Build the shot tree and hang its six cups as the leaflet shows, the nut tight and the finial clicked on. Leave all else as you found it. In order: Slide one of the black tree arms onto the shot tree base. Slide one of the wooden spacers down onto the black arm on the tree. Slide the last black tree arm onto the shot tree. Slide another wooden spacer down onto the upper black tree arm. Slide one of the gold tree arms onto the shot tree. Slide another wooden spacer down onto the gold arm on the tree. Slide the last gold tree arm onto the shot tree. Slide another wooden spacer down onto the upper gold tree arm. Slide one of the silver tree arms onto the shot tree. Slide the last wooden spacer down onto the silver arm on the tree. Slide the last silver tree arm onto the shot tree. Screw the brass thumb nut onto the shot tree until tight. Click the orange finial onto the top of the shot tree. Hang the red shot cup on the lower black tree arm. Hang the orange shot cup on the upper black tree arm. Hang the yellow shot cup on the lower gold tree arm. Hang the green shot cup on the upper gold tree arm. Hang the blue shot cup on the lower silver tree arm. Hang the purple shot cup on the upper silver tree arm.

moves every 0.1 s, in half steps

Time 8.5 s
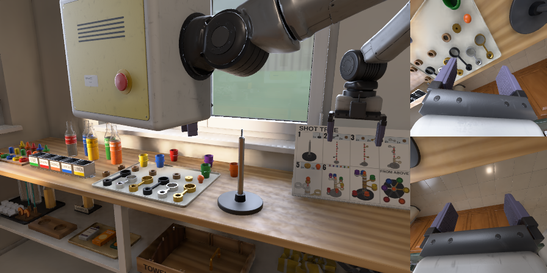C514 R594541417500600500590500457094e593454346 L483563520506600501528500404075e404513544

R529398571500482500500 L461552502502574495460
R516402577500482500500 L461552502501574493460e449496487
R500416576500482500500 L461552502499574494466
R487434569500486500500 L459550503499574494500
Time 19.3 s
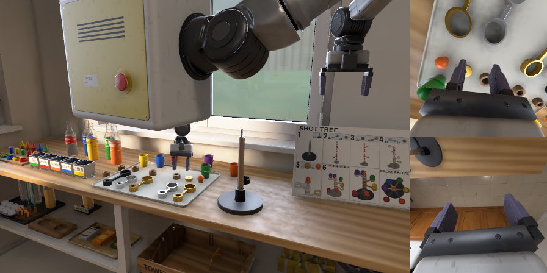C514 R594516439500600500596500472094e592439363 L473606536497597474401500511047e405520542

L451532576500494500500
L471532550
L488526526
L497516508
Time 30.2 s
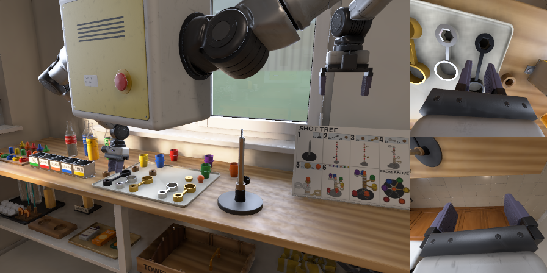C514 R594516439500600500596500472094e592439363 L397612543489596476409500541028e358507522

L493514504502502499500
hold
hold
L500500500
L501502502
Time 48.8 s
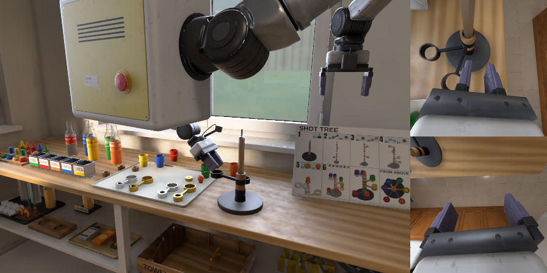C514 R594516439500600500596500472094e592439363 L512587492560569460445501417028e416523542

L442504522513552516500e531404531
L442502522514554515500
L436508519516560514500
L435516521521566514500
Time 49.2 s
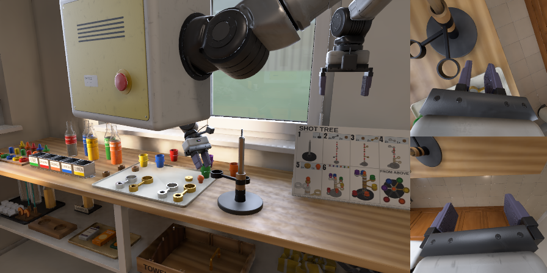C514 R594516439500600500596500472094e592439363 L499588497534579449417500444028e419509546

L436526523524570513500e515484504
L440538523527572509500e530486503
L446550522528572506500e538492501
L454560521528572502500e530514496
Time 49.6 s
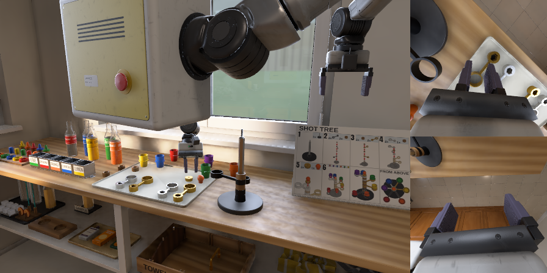C514 R594516439500600500596500472094e592439363 L485598502500591458400500499028e424506547

L462566519528570497500e521532492
L468564516523560497500e511540490
L476556514518546496500e501542488
L485544510512528496500e497534490
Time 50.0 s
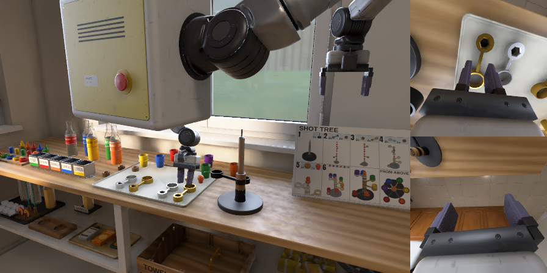C514 R594516439500600500596500472094e592439363 L479610505489596474408500539028e426514545

L493530504505514497500
L498514501
hold
hold
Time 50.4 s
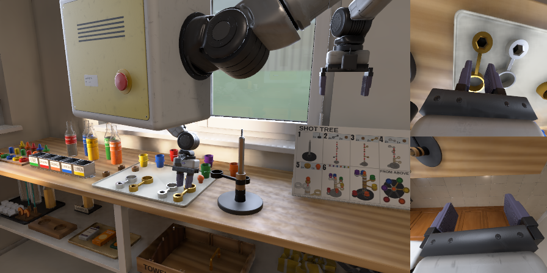C514 R594516439500600500596500472094e592439363 L479613506489597476409500542028e426517544

L500512500
L502526499
L501534497
L500530500500500500472
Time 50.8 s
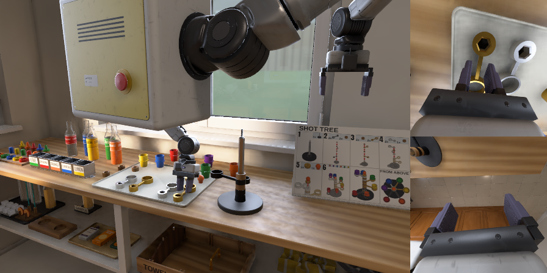C514 R594516439500600500596500472094e592439363 L479618505489596476409500542028e427520543

L499520503
L500510500
hold
hold
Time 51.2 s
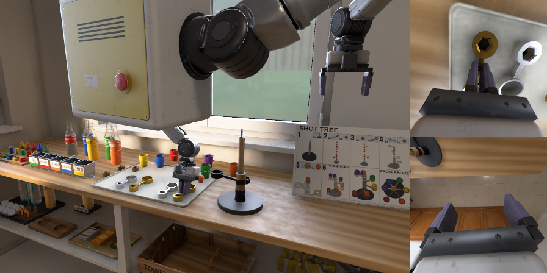C514 R594516439500600500596500472094e592439363 L479621505489596476409500542008e428522542

hold
hold
hold
L500486500
L503470501500496500500
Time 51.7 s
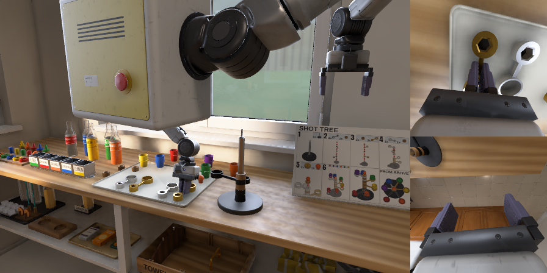C514 R594516439500600500596500472094e592439363 L479620505489596476409500542007e428521542

L504446500500482500500
L510424497500466500500
L514398493501450502500e466448517
L518382491501436502500e462440517
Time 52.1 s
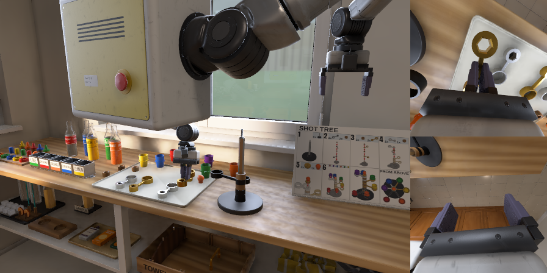C514 R594516439500600500596500472094e592439363 L481601504496597475401500514007e422513545

L522374491500428500500e455442513
L522372491500422500500e458444510
L522374491500420500500e463446507
L524374490498420501500e473450504
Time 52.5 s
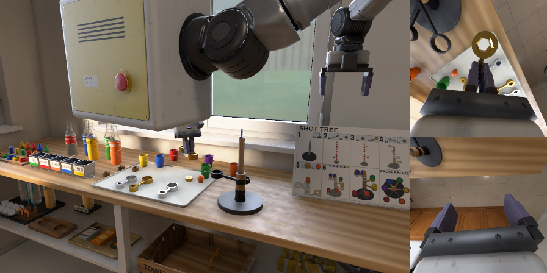C514 R594516439500600500596500472094e592439363 L485577503509597477406500465007e414501547

L528380488498420501500e487452504
L533386486500420500500e504456504
L538396483500422500500e529454504
Re498496501 L546408479498422501500
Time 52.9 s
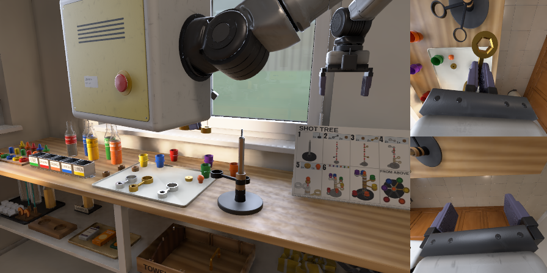C514 R594517439500600500596500472094e592440363 L493550499521597487446500416007e414491548

L558434473498426501500
L570458465500430500500
L581484457500432500500
L589496454500432500500
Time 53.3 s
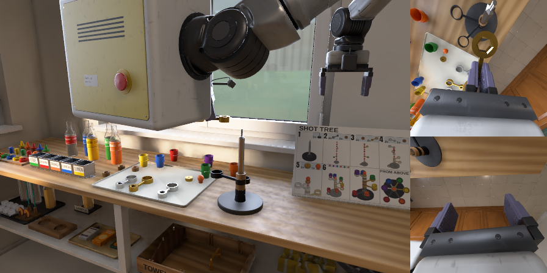C514 R594516439500600500596500472094e592439363 L508543491525597499495500400007e434486548

L583504456500440500500
L569508463500452500500
L544514476499468498500
L521518489499484498500
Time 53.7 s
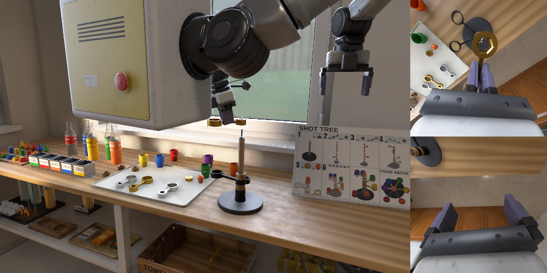C514 R594516439500600500596500472094e592439363 L521545484524597506526500403007e455490542

L505514497500494500500
hold
hold
hold
L500512500
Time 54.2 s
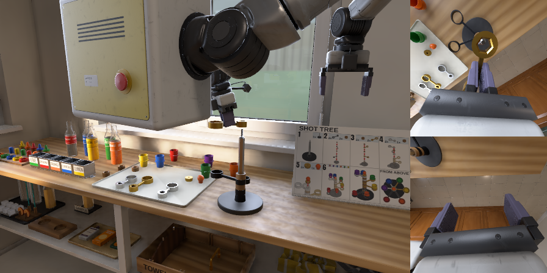C514 R594516439500600500596500472094e592439363 L521546484524597507527500404007e456491541

L500526500
L500536500
L500540500501500497500
L500542500
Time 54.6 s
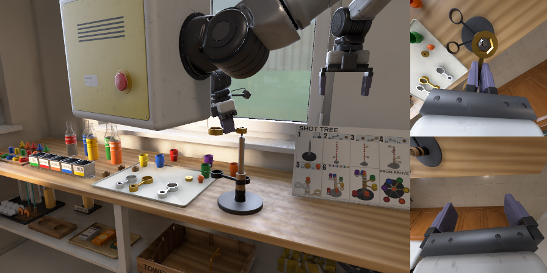C514 R594516439500600500596500472094e592439363 L521553485524597507527500404007e456496541

L499544498
L499548498e503524496
L497556499
L497566499
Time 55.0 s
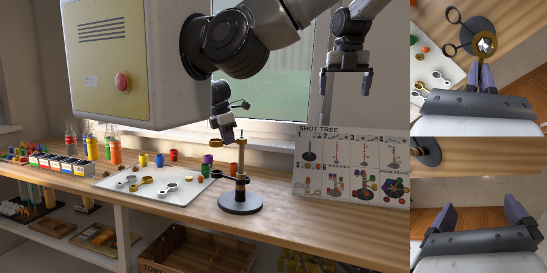C514 R594516439500600500596500472094e592439363 L522562484525596507527500404007e456502540

L497574499
L497580499
L497578499
L497570499e501538488
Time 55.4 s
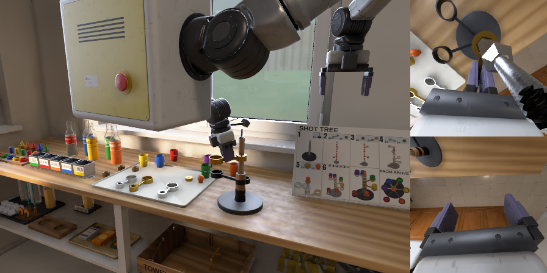C514 R594516439500600500596500472094e592439363 L522578484525597507527500404007e456513538

L497560499
L497544499
L499526498499500503521
L497512499
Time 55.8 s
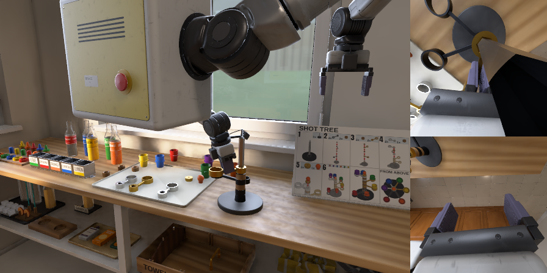C514 R594516439500600500596500472094e592439363 L522589484525597507527500404007e456518536

L497506499
L500502500
hold
hold
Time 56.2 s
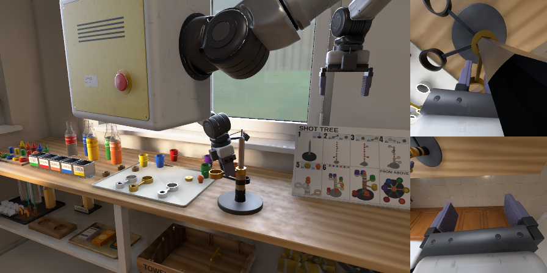C514 R594516439500600500596500472094e592439363 L521590484524597507527500404028e456519536

hold
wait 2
L497488499
L493472499
L484452504500498500500
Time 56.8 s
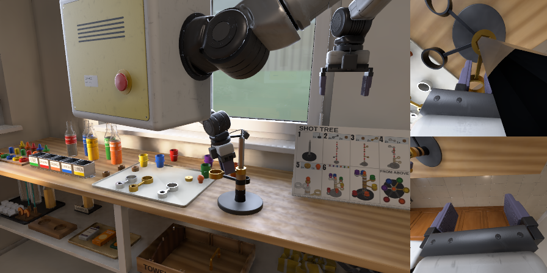C514 R594516439500600500596500472094e592439363 L521588484524597507527500404028e456517537

L473440513500494500519e477462521
L452450533500488500500e448462530
L430472553500480500500e419476531
L412500571500474500500e392490529
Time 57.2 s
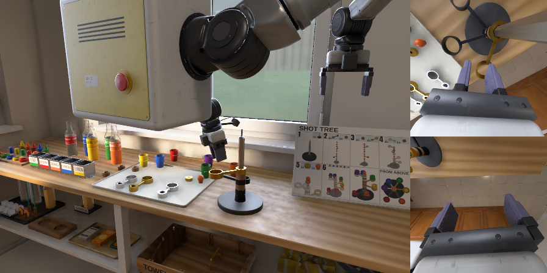C514 R594516439500600500596500472094e592439363 L511578491524597509536500407035e445511542

L408520579500472500500e382494523
L405530583500470500500e375500513
L405530583500468500500e375500504
L404530581500468500500e377496496
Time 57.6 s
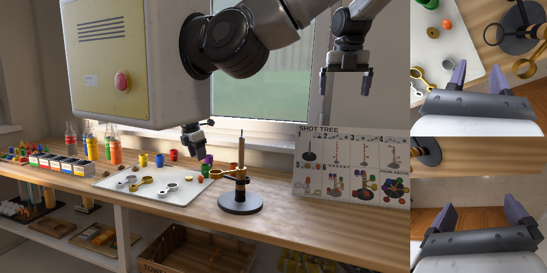C514 R594516439500600500596500472094e592439363 L491582508521597514555500417047e419510546

L405530583501470502500e381492490
L405530583501470502500e389488484
L405528583500470500500e394486477
L405528583502470499500e404484474
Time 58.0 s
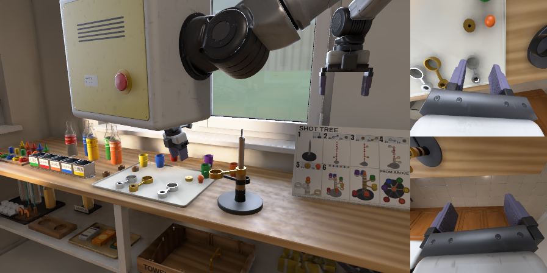C514 R594516439500600500596500472094e592439363 L471589526518597518572500431047e395508543

L405528583502468499500
L405528583500468500500
L405528583500470500500
L405530583501470502500e446488473
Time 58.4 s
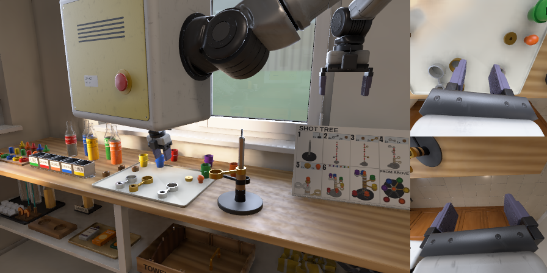C514 R594516439500600500596500472094e592439363 L451595544513597522586500449047e377505536

L406532580501470502500e457490477
L407532582500468500500e466490481
L405534583500468500500e471494483
L407534582502470499500e483500488
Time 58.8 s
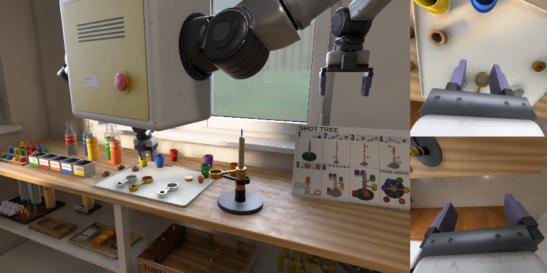C514 R594516439500600500596500472094e592439363 L431602561508597524595500470047e369503532

L410536579502472499500
L421538566501474502500
L437536554501478502500
L463532534500486500500
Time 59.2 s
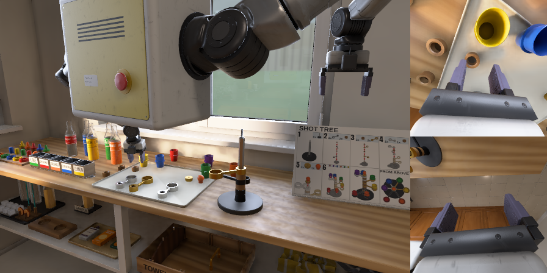C514 R594516439500600500596500472094e592439363 L414610576503597526599500489047e369505531

L482524518
L494514505
hold
hold
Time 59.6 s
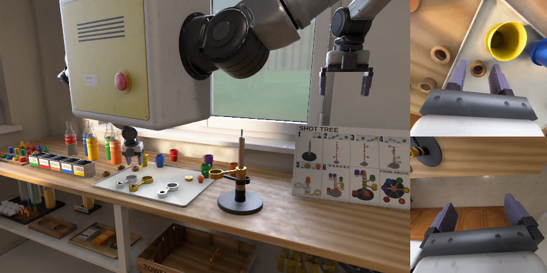C514 R594516439500600500596500472094e592439363 L412613578502597525600500491047e370507532

hold
hold
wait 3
L503512501
L503526501
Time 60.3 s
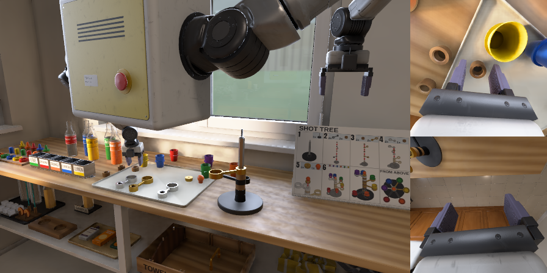C514 R594516439500600500596500472094e592439363 L412615579502597526600500491047e371507532

L503532501
L500528500500498500486
L500518500
L500510500
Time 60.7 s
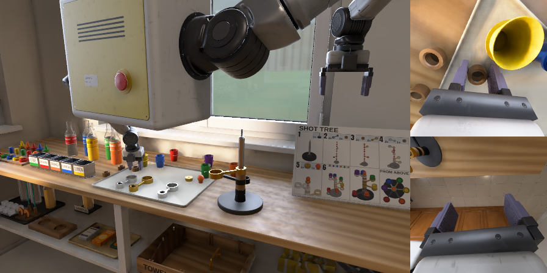C514 R594516439500600500596500472094e592439363 L413620578502597525600500492036e374511533

hold
hold
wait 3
L501490497
L504474494e488480499
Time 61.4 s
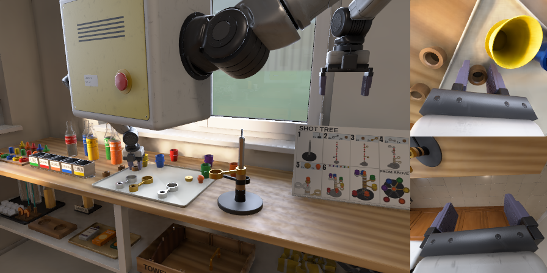C514 R594516439500600500596500472094e592439363 L413619578502597526600500492035e374510533

L516456479500502500500
L533446459500504500500
L552444434500506500500
L565444419500508500500
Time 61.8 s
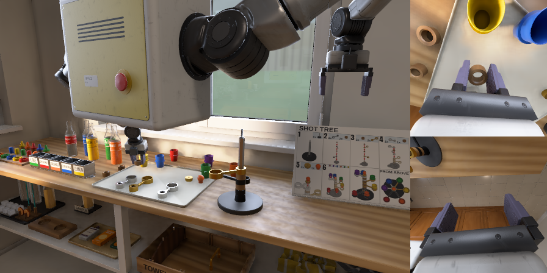C514 R594516439500600500596500472094e592439363 L421607568503597526599500489035e368505531

L574444412500508500500
L577446412500508500500e504492504
L582446417500508500500e518494513
L585446420498508501500e530500521
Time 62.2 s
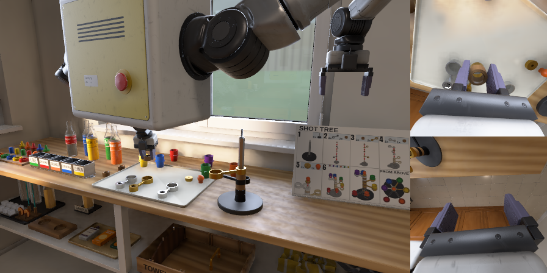C514 R594516439500600500596500472094e592439363 L437595549504596526599500483035e368503532

L587448423498508501500e544508525
L590448424500508500500e553510530
L591446428499506498500e566508534
L593446431499508498500e579506537
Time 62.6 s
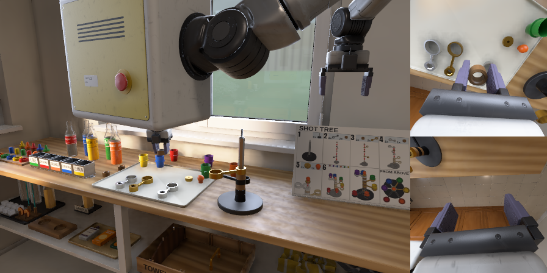C514 R594516439500600500596500472094e592439363 L454585535506597526598500478035e379504538

L593446431500508500500e592508537
L593446431500508500500e602508534
L596448432498508501500e613502533
L598446436498508501500
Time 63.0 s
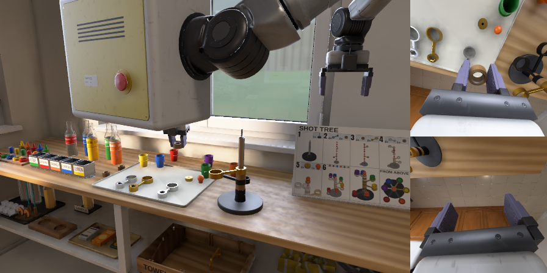C514 R594516439500600500596500472094e592439363 L476572519507597525596500472035e401505545

L598446438500508500500
L597446438500508500500
L599446439500508500500e631484502
L602446445500508500500e631476493
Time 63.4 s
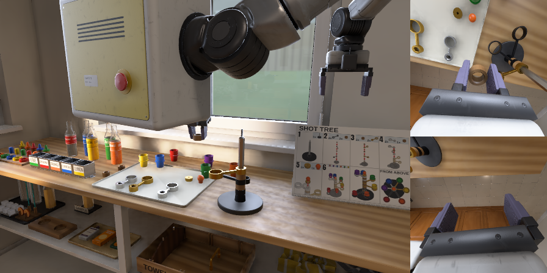C514 R594516439500600500596500472094e592439363 L497561506508597525594501466035e428504547

L604446448500508500500
L606446452499506498500
L607448455499506498500
L606452461500508500500e603474464
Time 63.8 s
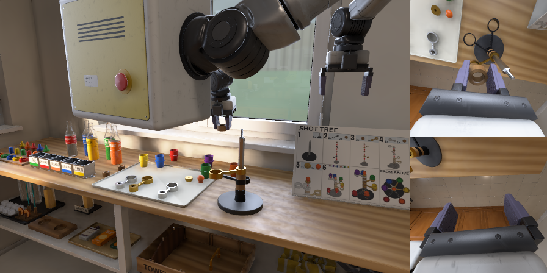C514 R594516439500600500596500472094e592439363 L519549495510597524592500462035e453500542

L593462467500508500500e584472467
L579472474499506498500
L550490484
L527504491500502500500
